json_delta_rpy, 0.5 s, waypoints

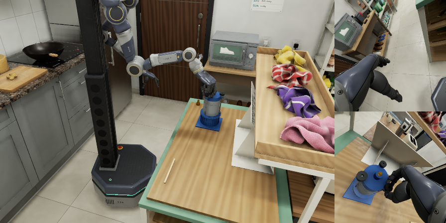R 555 -248 1030, 0 0 -100, 91 -42 0, 19, tips 13 29 125, 24 63 126, 6 63 125, -10 40 62, -21 39 56. L 190 289 797, 0 0 -100, -96 -29 0, 96, tips 15 12 123, 21 -106 124, 4 -106 125, -13 -107 122, -28 -104 102. Base. Camera 370 -1440 1655, -2 85 -53, 100 4 2

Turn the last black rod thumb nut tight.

{"right": {"position": {"x": 1.2, "y": 0.5, "z": 0.2}, "rotation": {"roll": 0.0, "pitch": 0.3, "yaw": -61.7}, "grip": 0.04, "thumb": {"thumb_x": 4.9, "thumb_y": 20.0, "thumb_z": -6.0}, "index": {"index_x": -1.6, "index_y": -10.8, "index_z": -3.8}, "middle": {"middle_x": -0.1, "middle_y": -8.8, "middle_z": -3.0}, "ring": {"ring_x": 0.1, "ring_y": 0.9, "ring_z": -5.6}, "little": {"little_x": -0.5, "little_y": 1.4, "little_z": -4.0}}, "left": {"position": {"x": 0.3, "y": 0.2, "z": 0.0}}}
